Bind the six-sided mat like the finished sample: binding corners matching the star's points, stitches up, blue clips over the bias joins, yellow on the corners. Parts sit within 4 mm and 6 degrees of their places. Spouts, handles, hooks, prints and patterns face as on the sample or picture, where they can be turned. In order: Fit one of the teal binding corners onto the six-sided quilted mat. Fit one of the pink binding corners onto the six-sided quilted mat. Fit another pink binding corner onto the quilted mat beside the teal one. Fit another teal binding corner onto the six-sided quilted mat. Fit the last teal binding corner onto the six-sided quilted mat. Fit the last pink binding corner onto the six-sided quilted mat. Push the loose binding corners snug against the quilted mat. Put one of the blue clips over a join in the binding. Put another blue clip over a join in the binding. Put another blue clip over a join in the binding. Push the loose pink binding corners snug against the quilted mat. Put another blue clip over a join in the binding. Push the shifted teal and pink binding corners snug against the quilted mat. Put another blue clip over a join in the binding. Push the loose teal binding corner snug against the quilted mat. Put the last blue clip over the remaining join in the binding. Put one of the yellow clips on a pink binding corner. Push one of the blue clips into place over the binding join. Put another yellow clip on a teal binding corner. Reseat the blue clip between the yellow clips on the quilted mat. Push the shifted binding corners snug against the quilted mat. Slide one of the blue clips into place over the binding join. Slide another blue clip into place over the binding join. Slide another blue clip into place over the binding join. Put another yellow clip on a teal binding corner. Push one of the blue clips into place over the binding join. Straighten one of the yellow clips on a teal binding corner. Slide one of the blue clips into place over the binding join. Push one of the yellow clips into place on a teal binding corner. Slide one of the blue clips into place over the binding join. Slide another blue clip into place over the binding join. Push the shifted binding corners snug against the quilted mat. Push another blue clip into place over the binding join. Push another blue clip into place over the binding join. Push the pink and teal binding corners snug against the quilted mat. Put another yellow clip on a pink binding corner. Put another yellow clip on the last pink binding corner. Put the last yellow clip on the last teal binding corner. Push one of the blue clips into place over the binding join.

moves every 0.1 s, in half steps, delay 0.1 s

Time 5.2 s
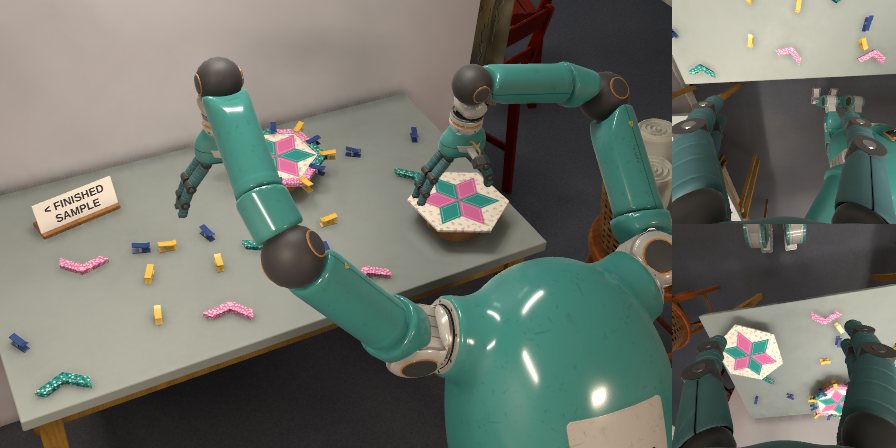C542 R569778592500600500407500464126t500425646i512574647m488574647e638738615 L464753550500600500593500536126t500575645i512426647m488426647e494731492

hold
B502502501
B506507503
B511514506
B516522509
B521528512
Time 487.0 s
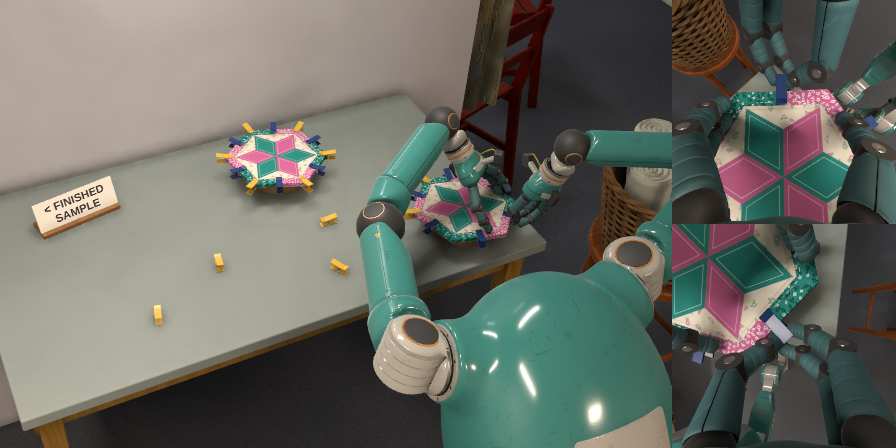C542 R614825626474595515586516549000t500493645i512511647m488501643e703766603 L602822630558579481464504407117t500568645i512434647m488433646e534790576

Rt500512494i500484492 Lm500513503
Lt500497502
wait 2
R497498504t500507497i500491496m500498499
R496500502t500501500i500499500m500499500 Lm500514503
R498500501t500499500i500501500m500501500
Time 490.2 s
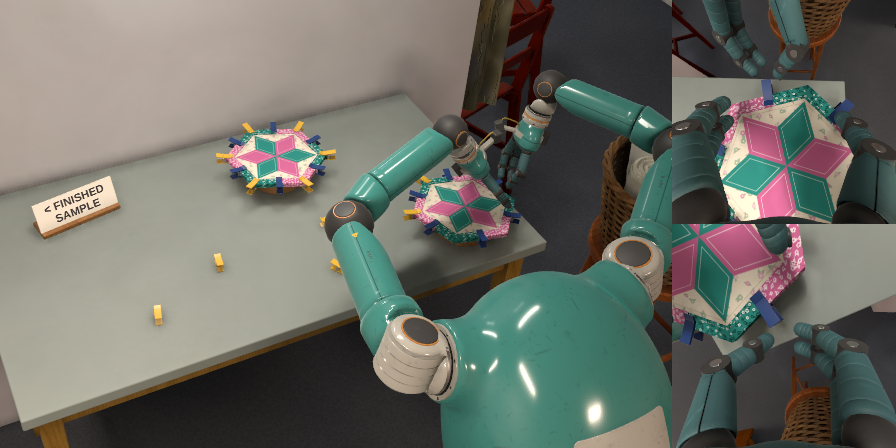C542 R613825660475595483494516599021t500480645i512519646m488519646e683771619 L600816643550580532547506412115t500567645i512434647m488434647e519787573

L494500510502476499500
L493502508502478499500e495492498
L496510505e495496498
L498520501500496500500
L500516500500498500500
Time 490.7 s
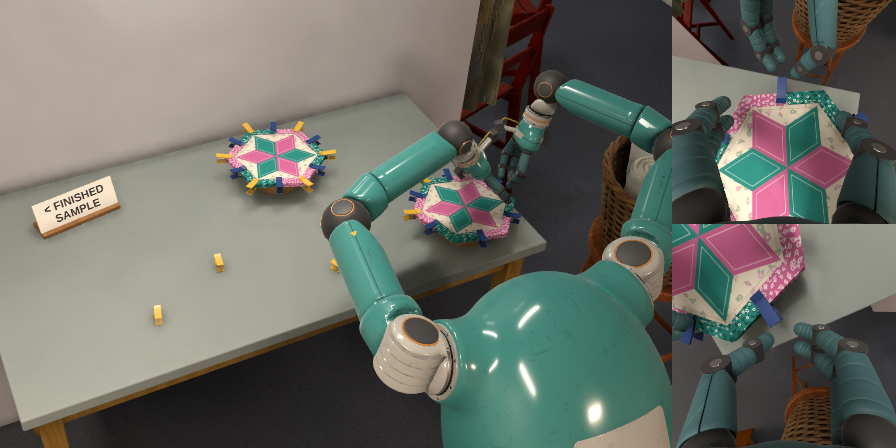C542 R613825660475595483494516599021t500480645i512519646m488519646e684771619 L598818645545580541561506421115t500567645i512434647m488434647e517786573

hold
hold
hold
R493500495502496499500 L501506502
R485500490502494499500 L503508501
R479500486 L503506501
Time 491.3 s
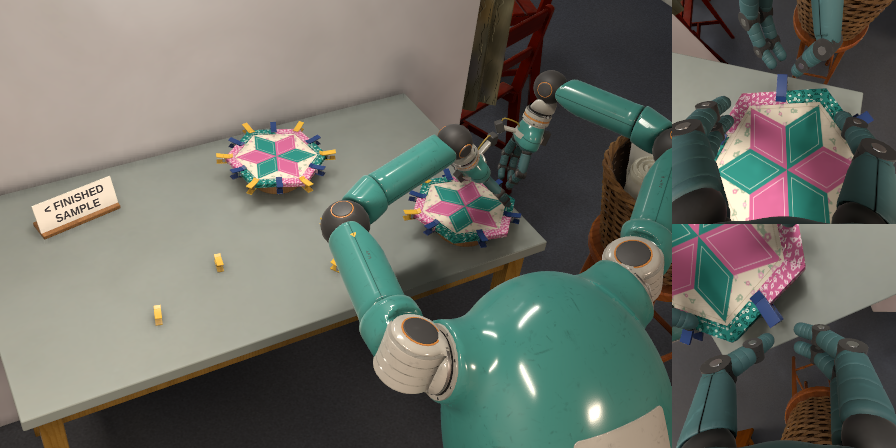C542 R613825659476596484493515599021t500480645i512519646m488519646e683771619 L598819646544580541562506422115t500567645i512434647m488434647e517787573

R482500487 L500502500
R488502491
hold
hold
R500500500
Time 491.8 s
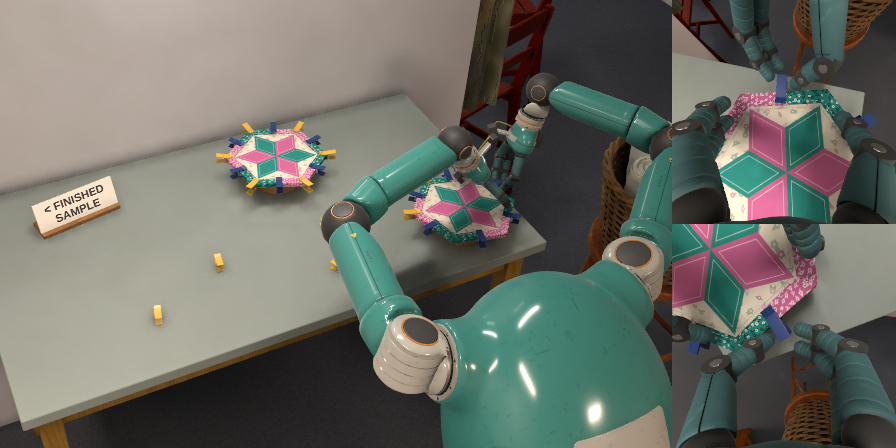C542 R609825657476596484492515599021t500481645i512519646m488519646e682771620 L599820646544580541562506422115t500567645i512434647m488434647e518788573

Rt500504500i500497500m500497500
Ri500496500m500496500
R498500501t500504500i500496500m500496500
R498500501499500498500t500504500i500496500m500496500
Rt500504500i500496500m500496500
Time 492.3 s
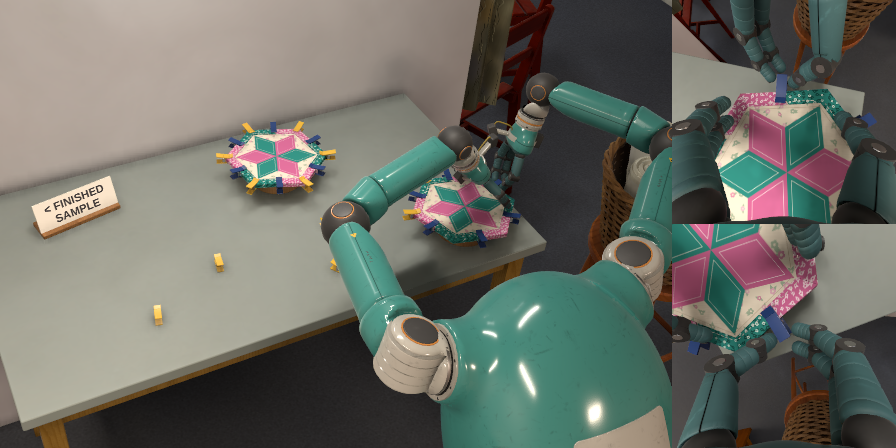C542 R609825657476596484492515599014t500484645i512516646m488516646e682771620 L599820646544580541562506422115t500567645i512434647m488434647e518788573

R497500499t500504500i500496500m500496500
R496500497t500505500i500496500m500496500
R496500497t500499500i500501500m500496500
Rm500496500
Rt500498500m500495500
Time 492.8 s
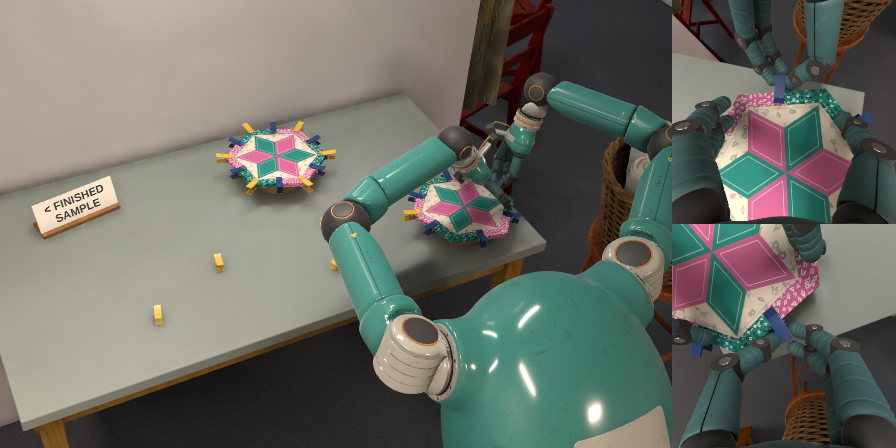C542 R608825656477596483492515598007t500488646i512514647m488510646e681771620 L599820646544580541562506422115t500567645i512434647m488434647e518788573

Ri500499500m500495500
Rt500502499i500498499m500499499
Rt500507497i500494498m500497498
L500504500
Rt500506498 L502522499
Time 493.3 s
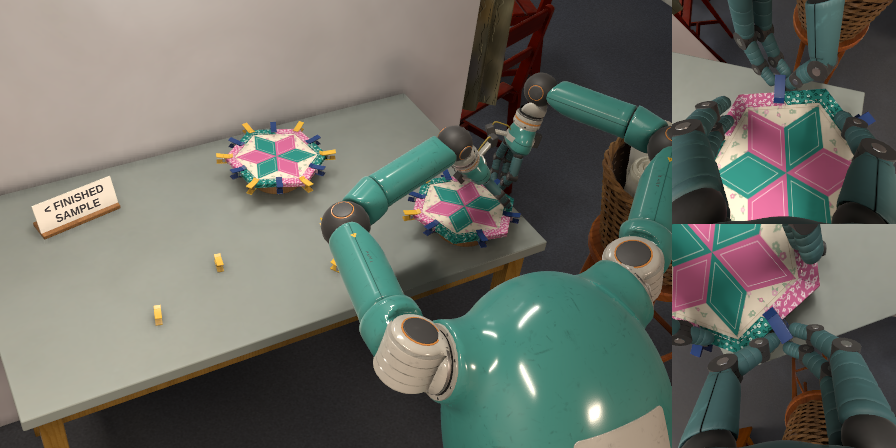C542 R608825656477596483492515598003t500489644i512513646m488505645e681771620 L599820646544580541562506422115t500567645i512434647m488434647e518788573

L502538499
Rt500503499i500494498 L501532497
hold
Rm500499500
Lt500501501m500502501
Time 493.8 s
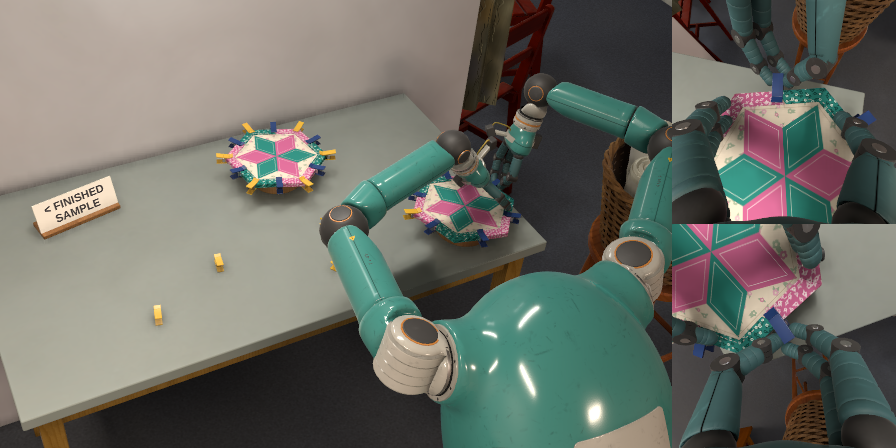C542 R608825656477596483492515598001t500491644i512513647m488504645e681771620 L599822645546578542562505422115t500566645i512434647m488433646e517790572

Rt500503499 Lm500503501
Rt500504499i500493498m500499500 Lt500502501
R499498503500494500500t500505498i500492497m500498499
R500498500501474502500i500491497 Lt500502500m500504501
R501500497501456502500t500506497i500490496m500497499
R501500497500466500500 L500532500
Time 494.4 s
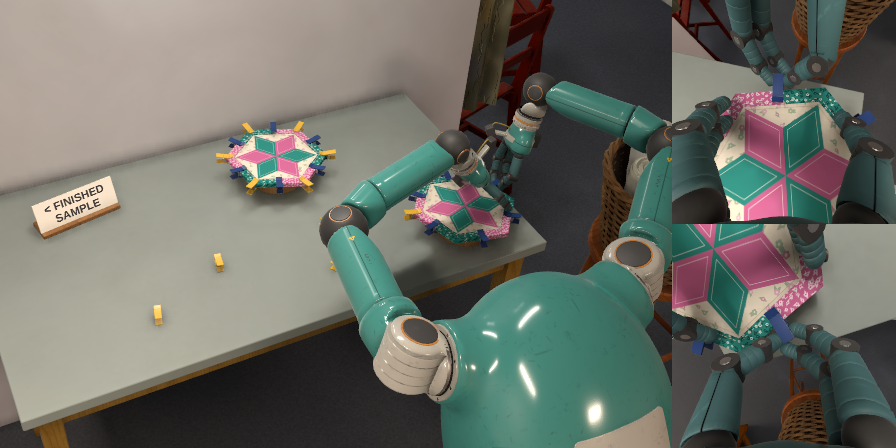C542 R608825656479596481480515597000t500491644i512513647m488502644e679772621 L599822645546578541562505422115t500567646i512434647m488434646e517790572

Rt500507498i500487495m500496499
Rt500508497i500485494m500496498
R502498499500498500500t500509496i500484493m500495497
Rt500510495i500483493m500494497
Ri500483492 Lm500503502
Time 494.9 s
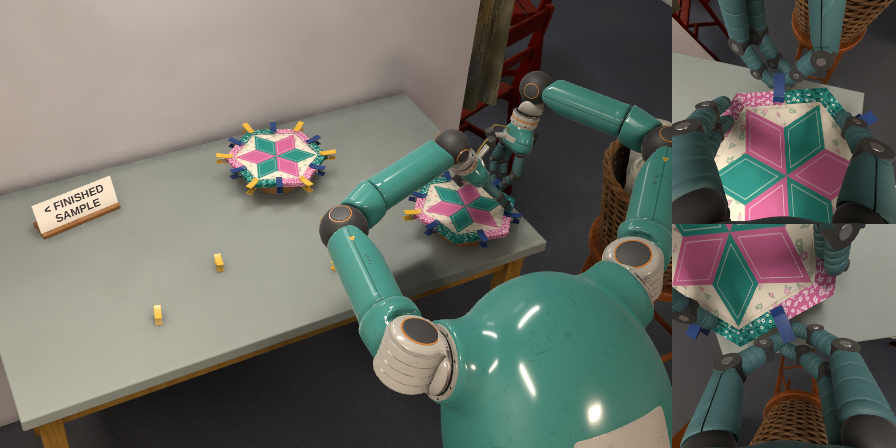C542 R609825656481596479470514594000t500493644i512514647m488501644e679772621 L599822646547578541562505422116t500567646i512434647m488434646e517790572

R501500497498498501500t500510495i500482492m500494497
R503500496497490499500
R504498495497484499500
R502498495497486499500 Lt500499500m500503501
hold
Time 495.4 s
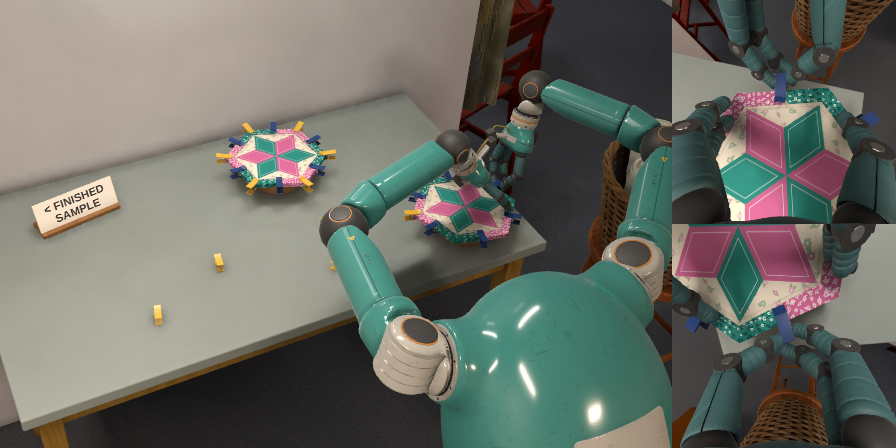C542 R609825655483596477462515591000t500493644i512514647m488500644e678772622 L599822645547578541562505421119t500570645i512434647m488434647e517790572

Lt500496500
Lt500495501
Lm500503500
Lt500494502
Lt500493502
Lt500492503
hold
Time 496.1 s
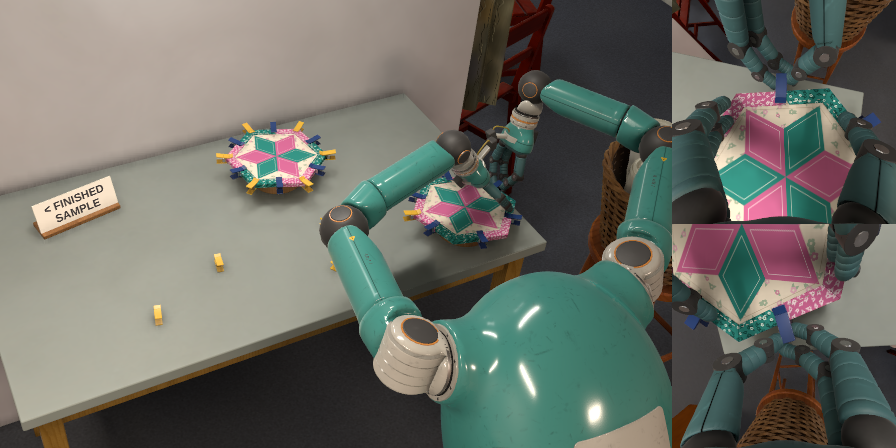C542 R609825655483596477462516591000t500493644i512514647m488500644e678772622 L599822645546578541562505421119t500570644i512434647m488434646e517790572

Lt500491503
Rt500509496i500481492 Lt500490503
Lm500504502
Lt500489503m500505502
hold
Lt500488503
Lm500506502
Lt500487503
hold
L496530505t500487504m500507502
Ri500480491 Lt500486504
hold
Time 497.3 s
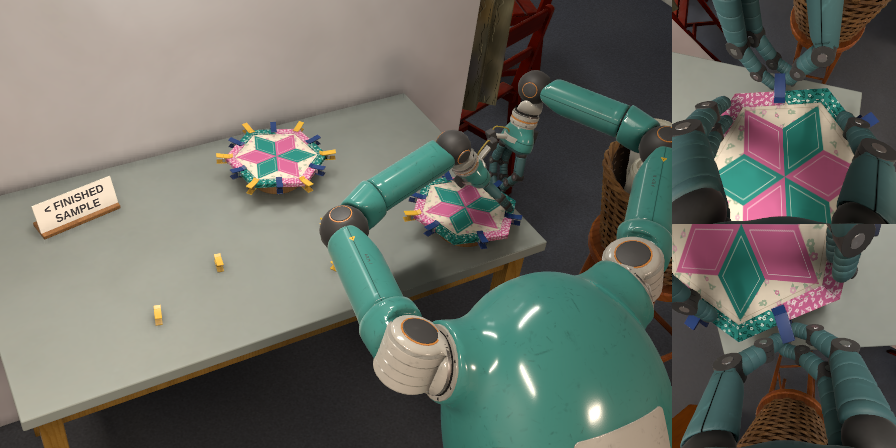C542 R609825655483596477462516591000t500493644i512514647m488500644e678772622 L599822645547579541561504421118t500569645i512434647m488433646e517790572

Lt500486503m500508502
Lt500485503
Lm500509502
hold
Lt500485503
Lt500484503m500510502
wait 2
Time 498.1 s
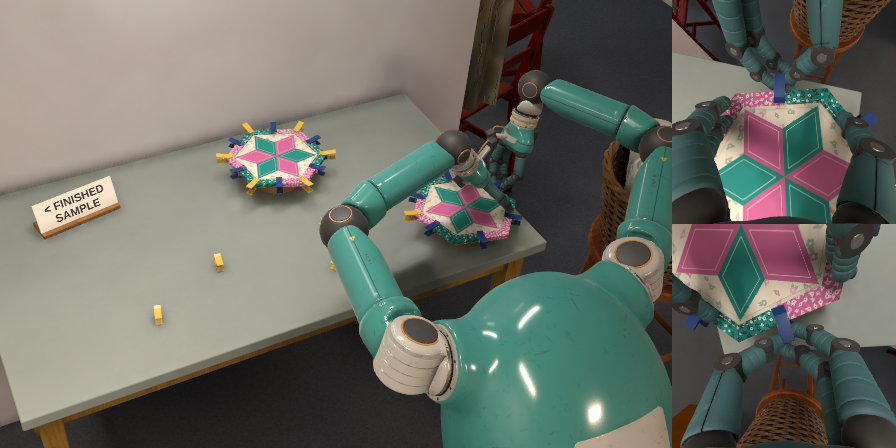C542 R609825655483596477462515591000t500493644i512514647m488500644e678772622 L599822645547579540561504421118t500568645i512434647m488433646e517790572

Lt500483502m500511502
hold
Lm500511503
Lm500511503
hold
Lt500489502
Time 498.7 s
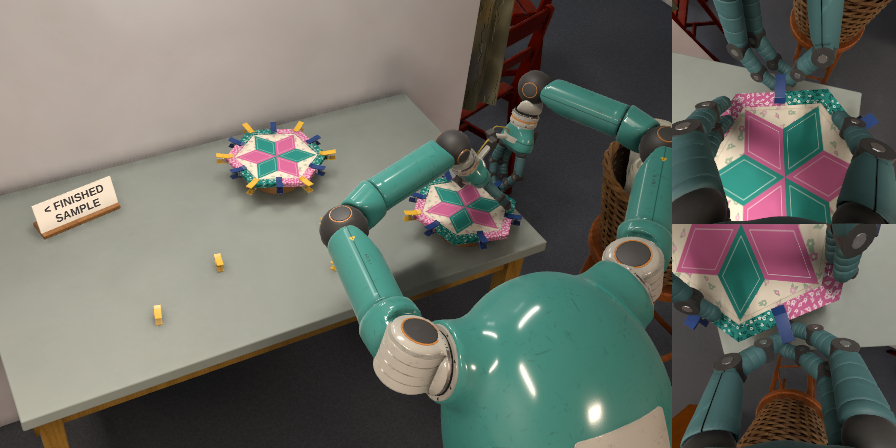C542 R609825655483596477462516591000t500493644i512513647m488500644e678772622 L599822645547578541562504421112t500563646i512434647m488434646e517790572

hold
Lt500490503
hold
Lt500491502
Lt500491502
